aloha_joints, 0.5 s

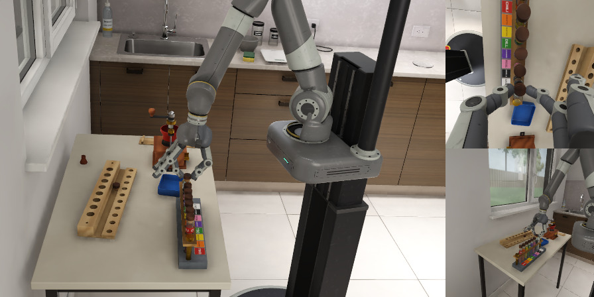R joints 38 18 20 140 -5 21 -11, 416 -86 176, 12 8 -99, 97 -23 10, 20, tips 0 -22 176, 30 102 174, 0 21 178, -30 102 174. Torso joints 873. Base. Camera 887 1380 1059, -33 -83 -45, -94 33 9
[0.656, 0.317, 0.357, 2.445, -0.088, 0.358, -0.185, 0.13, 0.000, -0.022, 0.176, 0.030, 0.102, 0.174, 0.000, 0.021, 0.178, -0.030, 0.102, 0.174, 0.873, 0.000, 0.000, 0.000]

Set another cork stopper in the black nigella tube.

[0.635, 0.354, 0.334, 2.447, -0.095, 0.313, -0.162, 0.03, 0.000, -0.017, 0.174, 0.030, 0.109, 0.169, 0.000, 0.013, 0.175, -0.030, 0.107, 0.171, 0.873, 0.000, 0.000, 0.000]
